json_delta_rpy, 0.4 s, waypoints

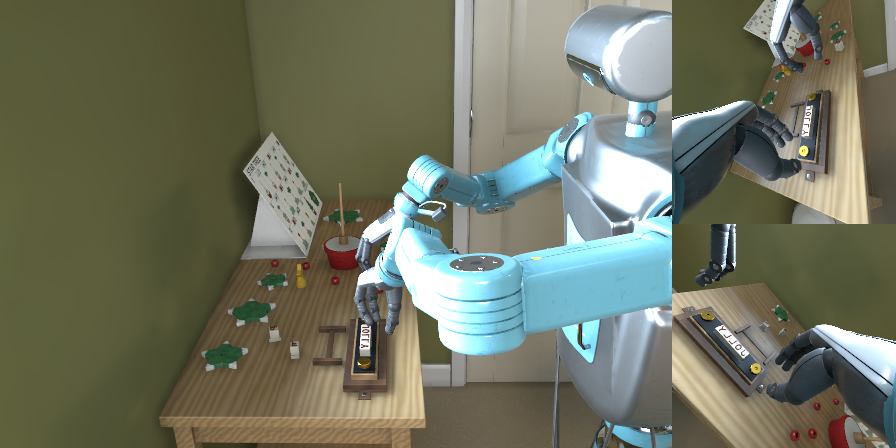R 472 -213 146, 0 0 -100, 99 17 0, 30, tips 15 24 124, 24 69 125, 7 69 125. L 473 -9 148, 0 0 -100, -67 75 0, 30, tips 15 -24 124, 24 -69 126, 6 -69 125. Base. Camera 434 915 729, 11 -92 -38, -99 -9 -7

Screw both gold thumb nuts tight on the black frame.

{"right": {"position": {"x": -12.7, "y": -7.6, "z": 20.5}, "rotation": {"roll": -0.3, "pitch": 0.2, "yaw": 6.5}, "thumb": {"thumb_x": 0.1, "thumb_y": -0.6, "thumb_z": 0.0}, "index": {"index_x": 0.7, "index_y": 0.5, "index_z": 0.0}, "middle": {"middle_x": 0.1, "middle_y": 0.3, "middle_z": 0.1}}, "left": {"position": {"x": -13.7, "y": 7.2, "z": 20.2}, "rotation": {"roll": 0.3, "pitch": 0.1, "yaw": 6.9}, "thumb": {"thumb_x": 0.2, "thumb_y": -0.1, "thumb_z": 0.0}, "index": {"index_x": 0.0, "index_y": -0.5, "index_z": 0.0}, "middle": {"middle_x": -0.2, "middle_y": -0.5, "middle_z": 0.0}}}
